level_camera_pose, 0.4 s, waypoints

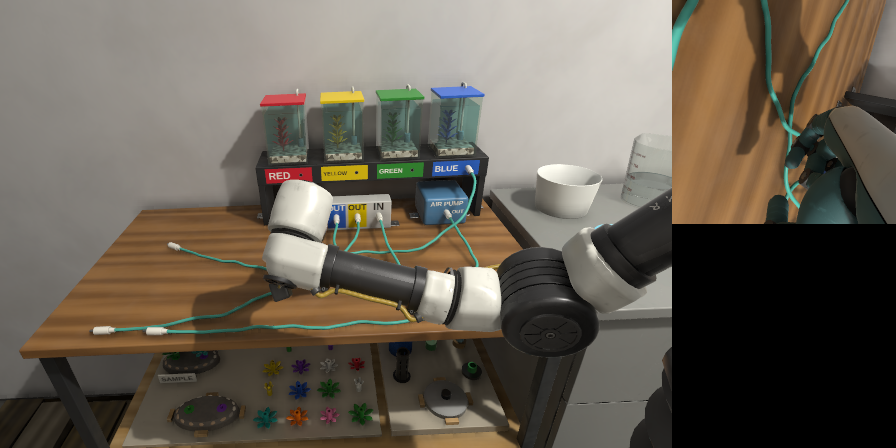R -33 418 607, 55 72 42, -78 26 57, 14, tips 18 26 107, 17 68 108, 6 43 74, -10 41 66, -21 39 59. Base. Camera 466, -2 48 88, 100 4 0
R492604402555572542422526557014t500500500i500500500m500500500r500500500l500500500 B500500500

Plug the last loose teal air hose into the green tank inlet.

R495606389567571522447525581014r500499500l499500499
